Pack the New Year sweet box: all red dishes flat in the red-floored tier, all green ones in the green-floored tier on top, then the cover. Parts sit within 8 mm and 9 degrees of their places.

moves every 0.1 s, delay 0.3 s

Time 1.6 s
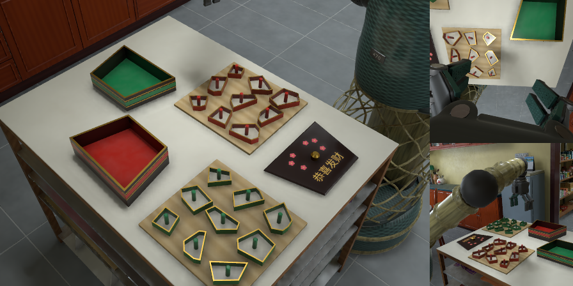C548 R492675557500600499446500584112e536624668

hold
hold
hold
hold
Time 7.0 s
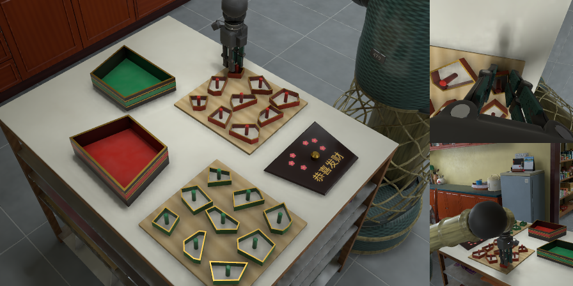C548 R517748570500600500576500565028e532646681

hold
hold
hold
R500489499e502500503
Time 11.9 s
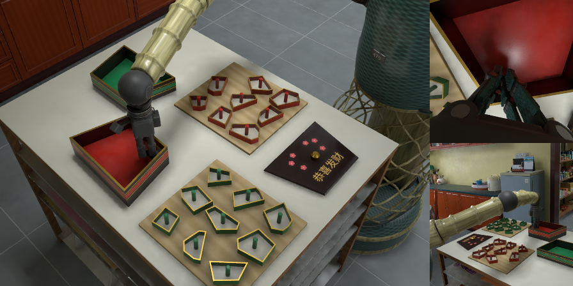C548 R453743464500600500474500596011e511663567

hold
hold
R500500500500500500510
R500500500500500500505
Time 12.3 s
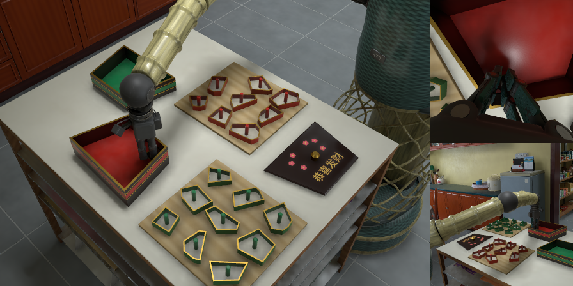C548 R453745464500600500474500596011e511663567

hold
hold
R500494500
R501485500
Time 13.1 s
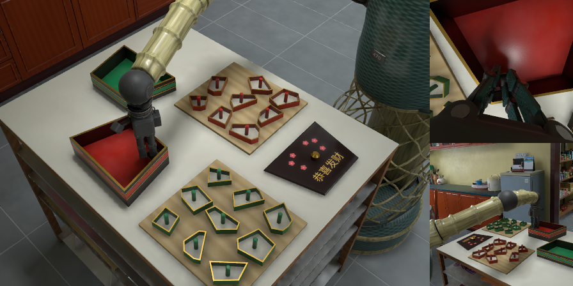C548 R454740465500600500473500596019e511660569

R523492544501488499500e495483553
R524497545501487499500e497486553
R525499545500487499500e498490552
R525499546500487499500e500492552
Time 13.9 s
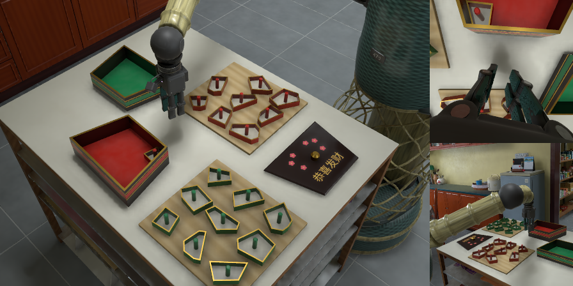C548 R472732498499600499446500584028e508647606

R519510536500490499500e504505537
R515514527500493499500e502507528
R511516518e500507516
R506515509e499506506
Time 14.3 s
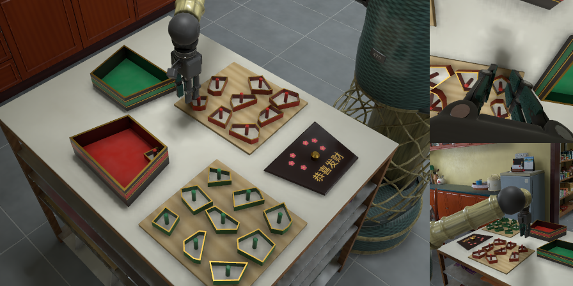C548 R483735518499600499431500572028e510647631

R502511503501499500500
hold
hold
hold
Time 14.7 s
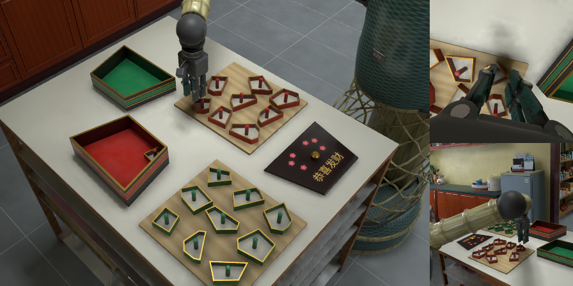C548 R485741523500600500428500570028e510649635

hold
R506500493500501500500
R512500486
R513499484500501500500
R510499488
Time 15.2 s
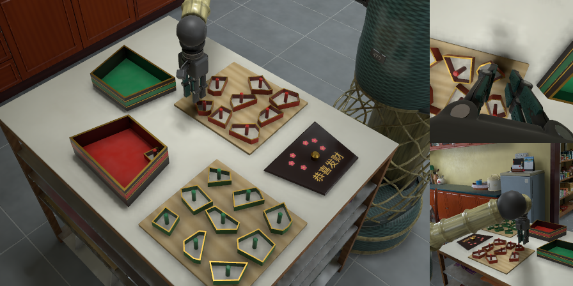C548 R486742523500600500428500570028e510649634

R506500494e499501497
hold
hold
hold
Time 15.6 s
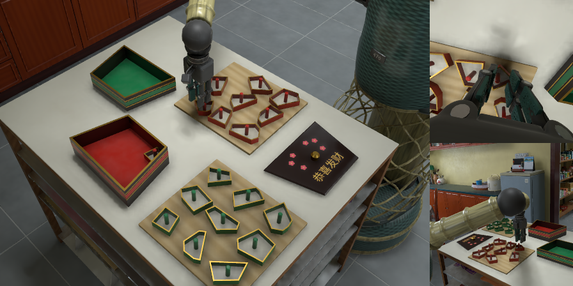C548 R490741518500600500429500571028e510647630

hold
hold
R500507500
R501514499
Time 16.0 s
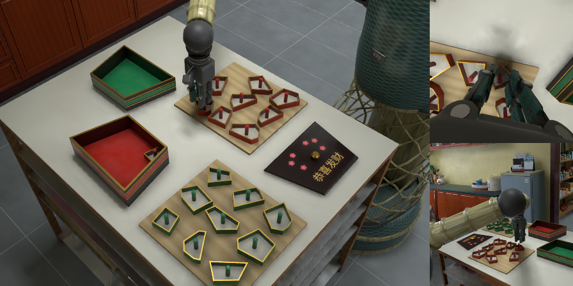C548 R491742517500600500429500571028e510648630

R501515499
R501511499
R501506500
hold
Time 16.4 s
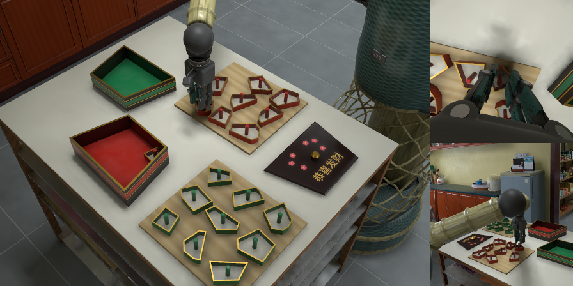C548 R491746517500600500429500571028e509649629

hold
R500500500500500500472
hold
hold
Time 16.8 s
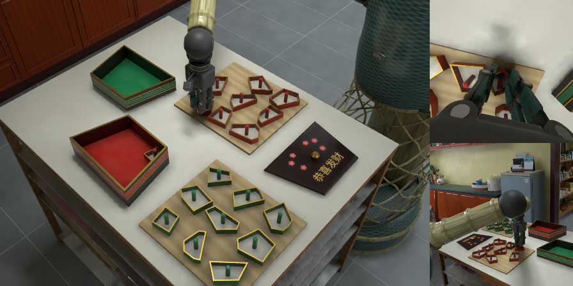C548 R491748517500600500429500571028e509650628

hold
hold
hold
R500489499e501499503
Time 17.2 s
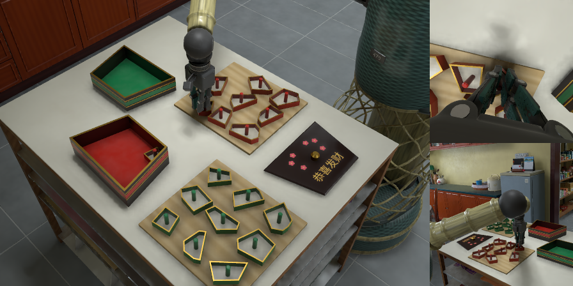C548 R491748517500600500429500571011e509650628

R499477498e503494504
R494464494500501500500e504488500
R488458487500503500500e504486492
R478464478500509500500
R471475472501514500500
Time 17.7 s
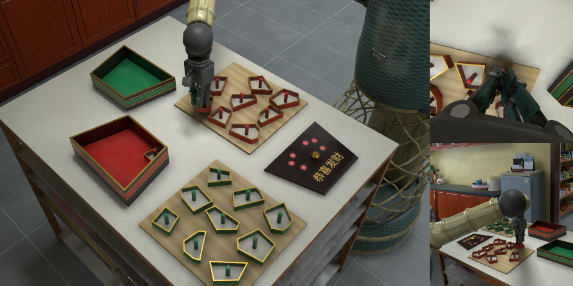C548 R490742517500600500429500571011e509649629

R467485469501517500500e498496462
R467493468500519501500e497501462
R466498467499519501500e497504461
R465499467499519501500e498506459
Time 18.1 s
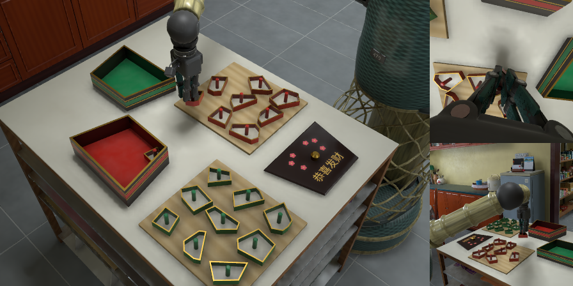C548 R478727505501600501444500583011e510643617

R466501467500519501500e499508457
R466501468500519502500e500510456
R466502468500519502500e501512455
R466503469500518501500e502516453
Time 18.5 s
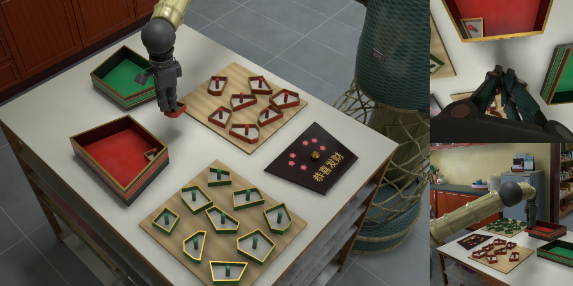C548 R463726491501600500469500595011e509646599

R470504472500514501500e503517457
R476505476500509502500e503517464
R483506484500505502500e503513475
R490507491
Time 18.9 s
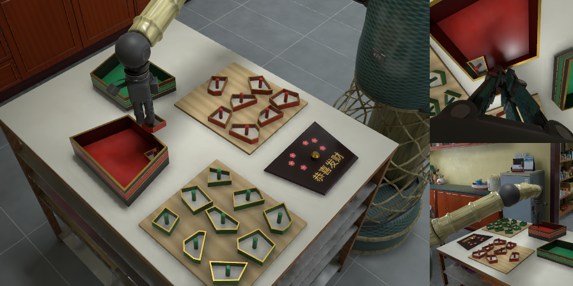C548 R450727479501600500492500600011e510650584

R495505496
hold
hold
hold
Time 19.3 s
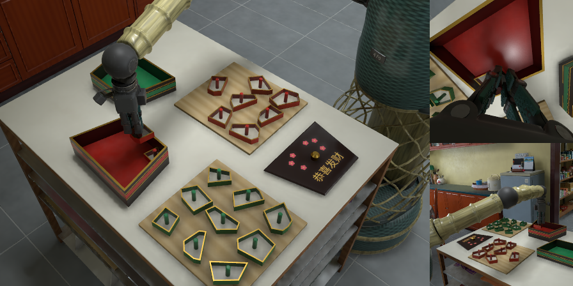C548 R444730473500600500498500600011e511657571

hold
R500504500
R500508500500501500500
R500513500
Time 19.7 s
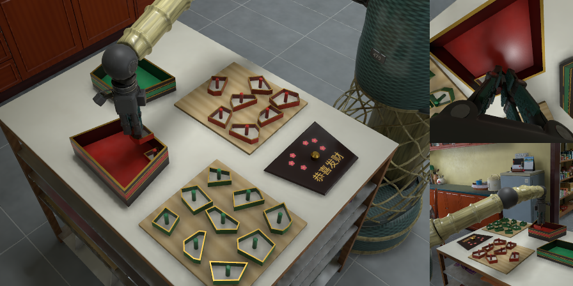C548 R444730473500600500498500600011e511657571

R501514500
R501515500
R501515500
R502516500
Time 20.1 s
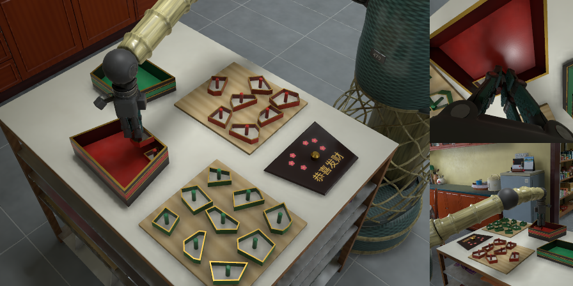C548 R444734473500600500499500600011e510658571

R503515500
R503512500e498506503
R503508500e497507503
R501505500e499504503
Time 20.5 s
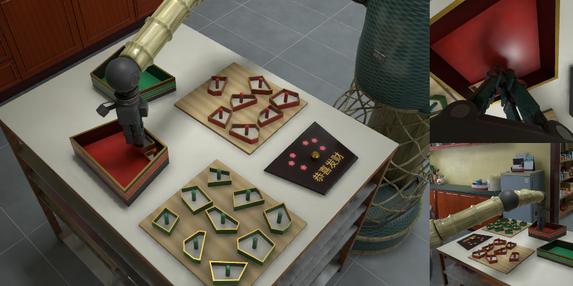C548 R444742473500600500499500600011e510661571

R501503500e499502500
Re500500499
hold
hold
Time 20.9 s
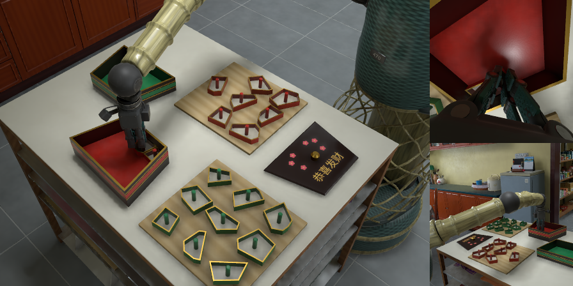C548 R445744473500600500499500600011e509663572

R500500500
R500500500500500500510
R500500500500500500507
hold
hold
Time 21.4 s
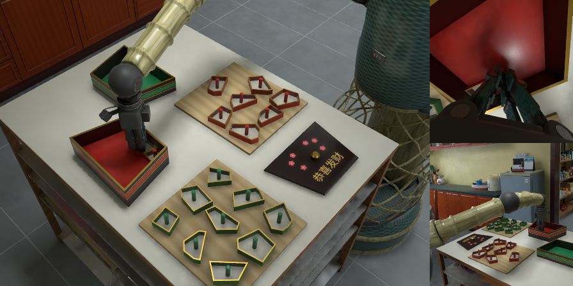C548 R445745473500600500499500600011e509663572

R501497500
R502488500
R506479502500500500510
R520474509500498500500
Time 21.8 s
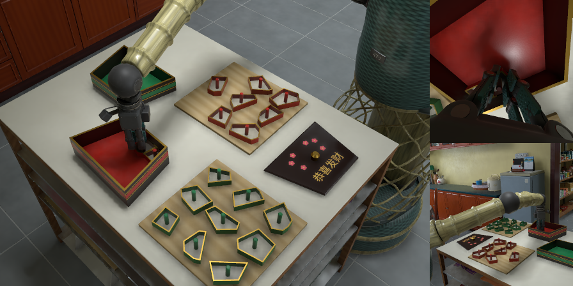C548 R445745473500600500499500600018e509663572

R536477517500494500500e499471535
R546483522500489500500e499473543
R548491523500485499500e500478541
R547497522500482499500e500484538
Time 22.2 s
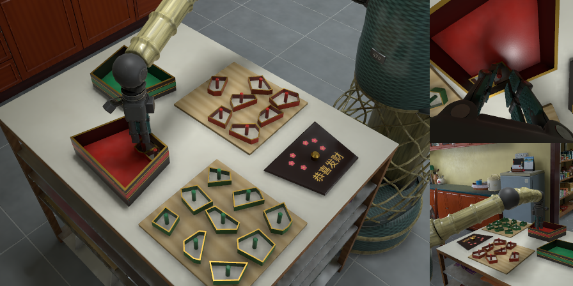C548 R453735477499600500495500600028e509653580

R547499521500481499500e500488535
R547499522501481499500e501490532
R547499522501480498500e501492530
R546500521500480498500e501494528
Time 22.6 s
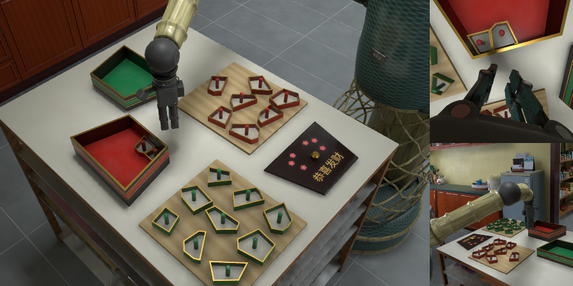C548 R471733485499600499474500597028e510646593

R546500521500480499500e502493527
R547500522500480499500e503493525
R547499521501480499500e502497523
R546500521501481499500e502498522
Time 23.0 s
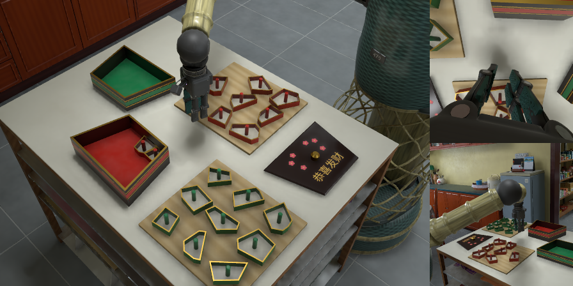C548 R493733495499600499445500583028e510641609

R546500521500481499500e503497521
R547499521500480499500e503497520
R547500521501480499500e502499517
R546500521501480499500e502498516
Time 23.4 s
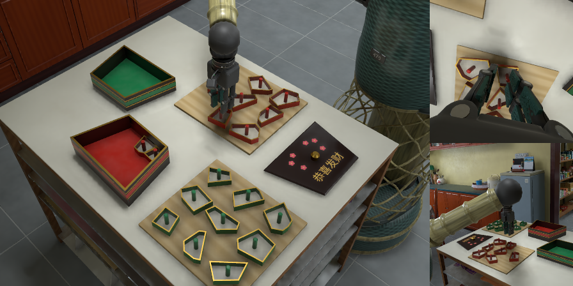C548 R510733503499600500426500567028e511640617

R546500521500480499500e503498515
R546500521500480499500e503499513
R547501521501481499500e502499510
R547503521501483499500e501499507
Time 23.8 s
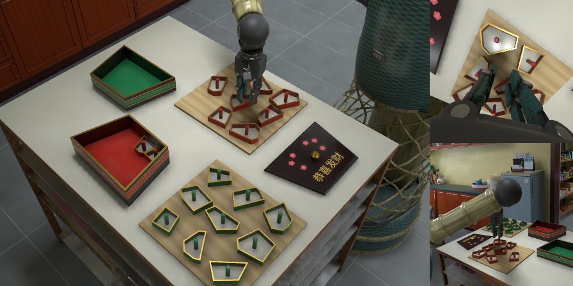C548 R532733514499600500408500539028e513638626

R546507521500485499500e501499505
R539512518500489499500e499502501
R529515513500493499500e498503496
R517516507e498503494
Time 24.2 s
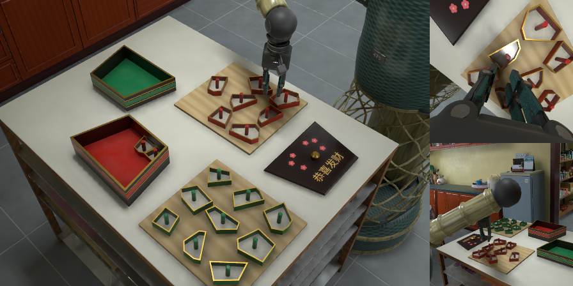C548 R552735523499600500401500515028e514637630

R508514503e497505494
R504508502e498505497
Re499503499
hold
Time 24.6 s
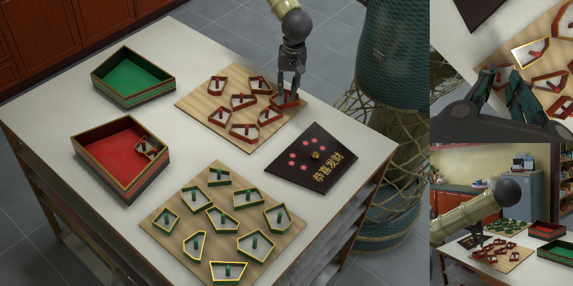C548 R561741527500600500400500509028e513639628

hold
R500507499
R499514499
R500516499
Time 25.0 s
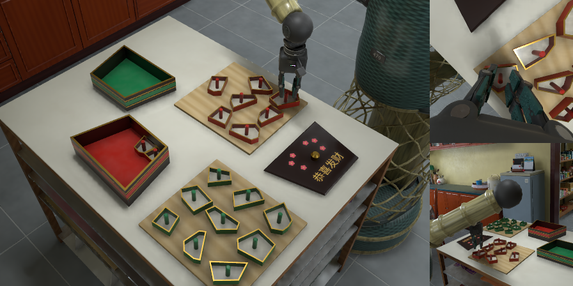C548 R561742527500600500400500509028e513639628

R500512499
R501506500
hold
hold
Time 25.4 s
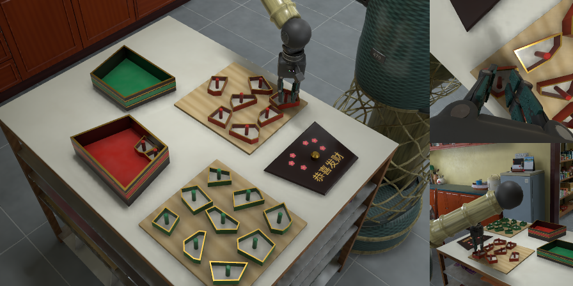C548 R561747527500600500400500509028e511641625

R500500500500500500472
hold
hold
hold
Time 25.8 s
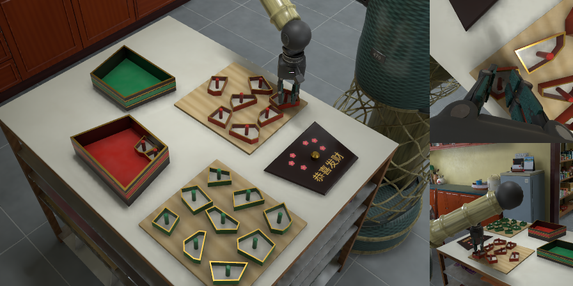C548 R561748527500600500400500509028e511641625

hold
hold
R500488499e503496504
R499475499e506492509
R491463497e509488514
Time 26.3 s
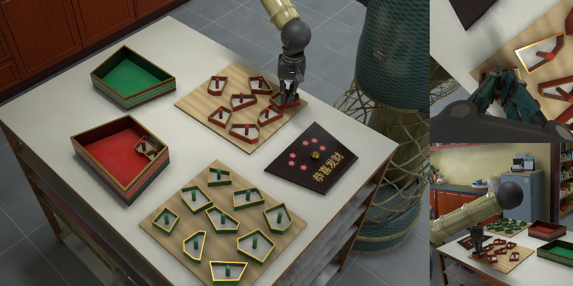C548 R561748527500600500400500509011e511642625

R481458493501502500500e509487516
R468464489501506500500e507491513
R457475485500510500500e503497508
R451486483500514501500e500500501
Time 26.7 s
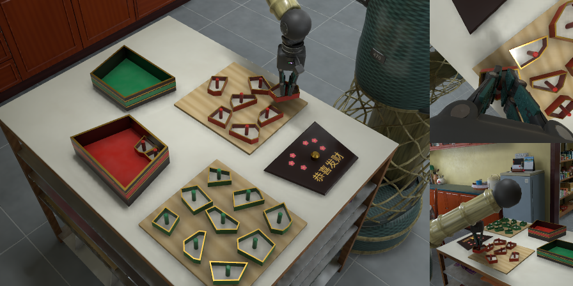C548 R557734525500600500400500510011e515637631

R450494483500517501500e499501496
R452498483500519501500e498501492
R452500483500520501500e497502490
R452501483500520501500e497502488
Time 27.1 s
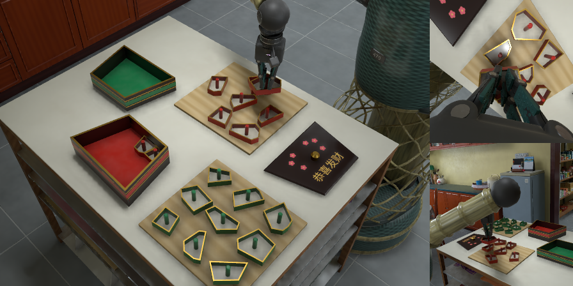C548 R537726519501600500404501529011e515637632

R452501483500520501500e497502486
R452500483500519501500e497502484
R452501483500519501500e497502483
R452501483500520501500e496503481
